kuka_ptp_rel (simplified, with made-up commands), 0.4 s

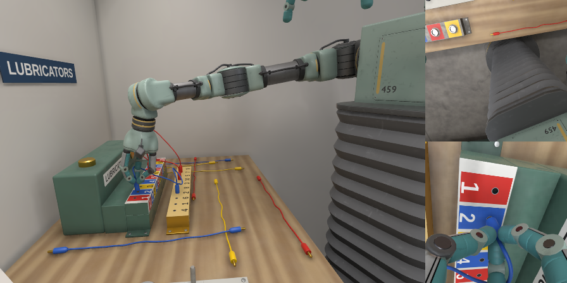R joints 80 26 -82 42 97 -93 86, 699 -340 128, 18 -16 -97, 74 -63 24, 3, tips 0 -9 146, 9 6 147, -8 5 146. L joints 130 8 -85 85 -97 129 -53, 381 -22 519, 0 0 -100, 0 -100 0, 142, tips 0 82 147, 71 -41 147, -71 -41 147. Torso joints 477. Base. Camera 761 344 384, -39 -89 -23, -91 41 -3

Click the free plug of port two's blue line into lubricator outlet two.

R: PTP_REL {A1 -1.29, A2 -1.82, A3 0.37, A4 -4.16, A5 -1.18, A6 2.43, A7 -3.01}
R: GRIP(0.0)
L: PTP_REL {A1 -0.14, A2 -0.25, A3 -0.47, A4 -0.83, A5 -0.14, A6 0.05, A7 -0.79}
